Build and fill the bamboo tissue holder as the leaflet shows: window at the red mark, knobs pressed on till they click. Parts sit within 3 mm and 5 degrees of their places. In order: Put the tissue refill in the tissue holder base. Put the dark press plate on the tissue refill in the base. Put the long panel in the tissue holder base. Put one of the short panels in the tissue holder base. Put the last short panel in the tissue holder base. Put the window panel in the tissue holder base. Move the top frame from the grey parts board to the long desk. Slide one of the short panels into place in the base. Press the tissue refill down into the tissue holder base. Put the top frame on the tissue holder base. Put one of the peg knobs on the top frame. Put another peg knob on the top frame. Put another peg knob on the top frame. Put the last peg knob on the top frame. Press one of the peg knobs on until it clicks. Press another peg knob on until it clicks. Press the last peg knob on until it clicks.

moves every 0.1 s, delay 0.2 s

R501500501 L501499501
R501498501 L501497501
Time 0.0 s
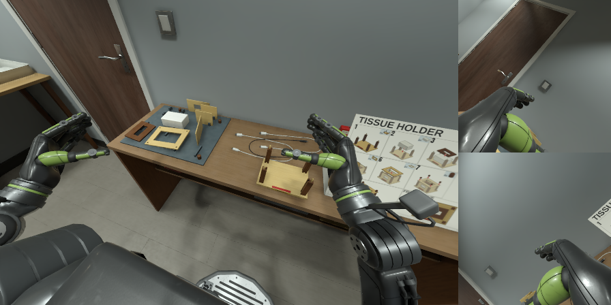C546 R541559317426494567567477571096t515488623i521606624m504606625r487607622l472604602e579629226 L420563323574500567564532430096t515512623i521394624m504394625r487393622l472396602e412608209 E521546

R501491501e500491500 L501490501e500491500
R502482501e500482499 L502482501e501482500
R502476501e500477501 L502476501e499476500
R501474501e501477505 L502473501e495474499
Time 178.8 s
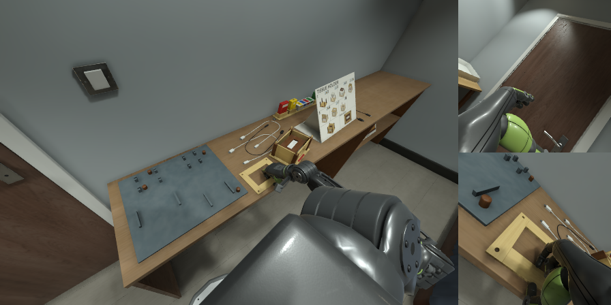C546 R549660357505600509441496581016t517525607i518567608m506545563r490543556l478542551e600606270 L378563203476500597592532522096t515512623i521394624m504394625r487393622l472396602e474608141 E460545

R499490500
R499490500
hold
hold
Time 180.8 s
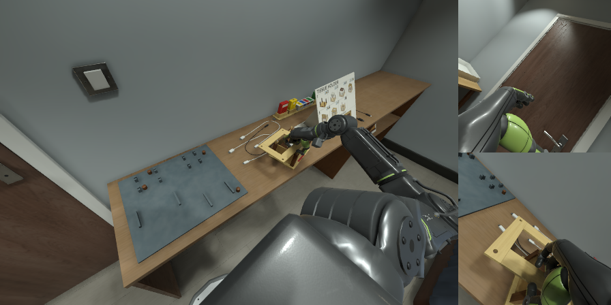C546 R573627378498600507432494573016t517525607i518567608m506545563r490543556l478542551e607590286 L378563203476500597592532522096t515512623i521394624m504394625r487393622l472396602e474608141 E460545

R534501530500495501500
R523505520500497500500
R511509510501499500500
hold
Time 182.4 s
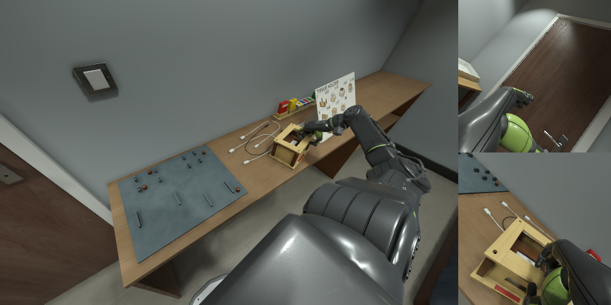C546 R592632394492600504426491567016t517525607i518567608m506545563r490543556l478542551e602585306 L378563203476500597592532522096t515512623i521394624m504394625r487393622l472396602e474608141 E460545

R499504500
R499505500e501498500
R499505500e500499500
R499504500
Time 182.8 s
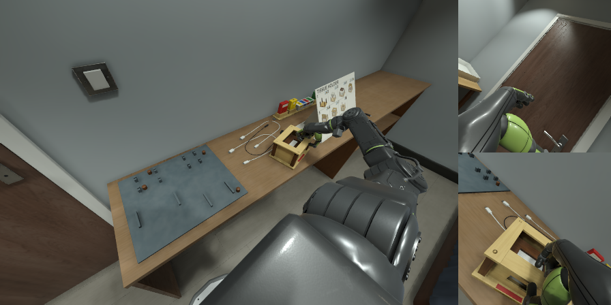C546 R592634394491600503426491566016t517525607i518567608m506545563r490543556l478542551e601585306 L378563203476500597592532522096t515512623i521394624m504394625r487393622l472396602e474608141 E460545

R498503500
R499502500
R499500500
R499499500
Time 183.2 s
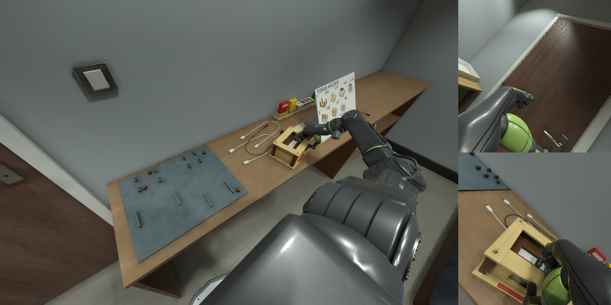C546 R592637394491600503426491566016t517525607i518567608m506545563r490543556l478542551e601585307 L378563203476500597592532522096t515512623i521394624m504394625r487393622l472396602e474608141 E460545

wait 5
Rt500503499i500496499
Rt500501500i500499500
Rt500498500i500502500
Rt500495500i500504500
Rt499492501i499510500m500499502r500499502l500499501
Rt499494500i499508500m500499506r500498504l501498503
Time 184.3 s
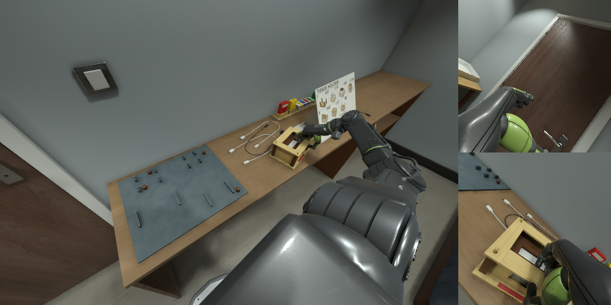C546 R592637394491600503426491566018t517524607i517568608m506545563r490543556l478542551e601585307 L378563203476500597592532523096t515512623i521394624m504394625r487393622l472396602e474608142 E460545

Rr500497505l500499503
Rm500500506r500499506l501499505
Rt500500499i500500499m500500506
Rr500500504l501499504
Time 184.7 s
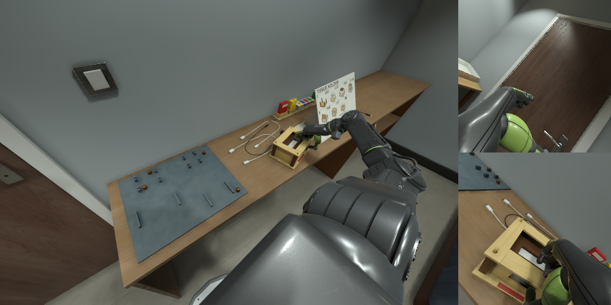C546 R592637394491599503426491566029t516517607i516577608m506544568r490540560l478540554e601585307 L378563203476500597592532522096t515512623i521394624m504394625r487393622l472396602e474608141 E460545

hold
Rm500500501r500500502l500500502
R498498500l500500501
R498495500r500500501
R499489500
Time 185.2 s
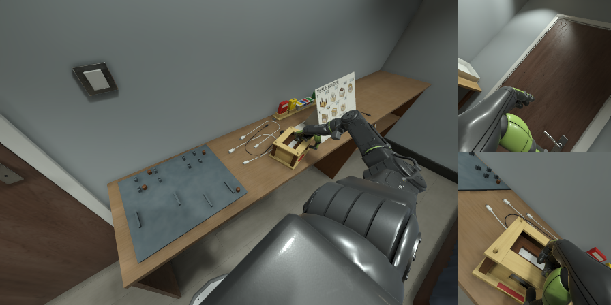C546 R592637394491599503426491566028t516517606i516577607m506544574r490540565l479539559e601585307 L378563203476500597592532522096t515512623i521394624m504394625r487393622l472396602e474608141 E460545

R499482500
R499482500
R499489500
hold
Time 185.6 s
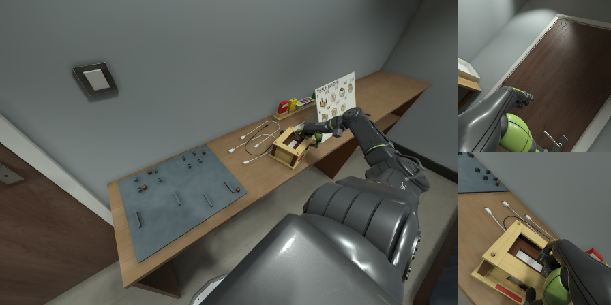C546 R592633394491599504426491566028t516517606i516577607m506544574r490540566l479539559e602584306 L378563203476500597592532522096t515512623i521394624m504394625r487393622l472396602e474608141 E460545

hold
hold
R493488497
R489479494
